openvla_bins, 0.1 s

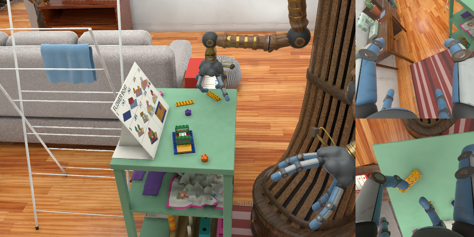R 179 -151 2049, 7 82 56, -86 34 -38, 45, tips 0 -34 165, 141 0 162, 0 30 163, -142 0 161. L 344 211 1107, -71 62 34, -17 -61 77, 195, tips 0 110 179, 110 0 179, 0 -110 179, -110 0 179. Base. Camera 1869, -7 -82 -57

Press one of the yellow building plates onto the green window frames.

130 128 132 128 128 128 45 128 131 127 126 128 130 128 121 125 130 128 131 128 128 128 128 128 128 255 128 128 128 128 128 128 128 128 128 128 128 128 128 128 128
